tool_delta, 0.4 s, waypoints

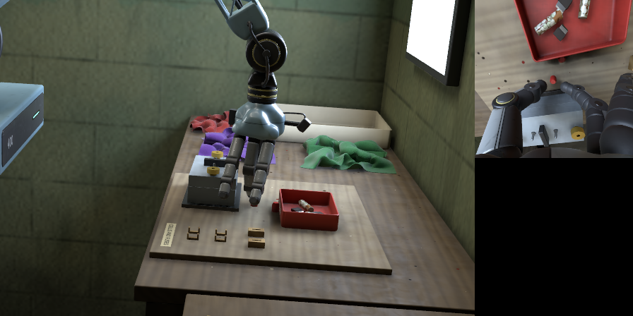R 71 467 1564, 0 100 0, -27 0 -96, 25, tips 0 -26 176, 30 121 161, 0 23 177, -30 124 157. Camera 1326, 2 26 97, 100 -7 0

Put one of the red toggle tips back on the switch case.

R500500525500500500498t500501500i500503497m500500500r500500499
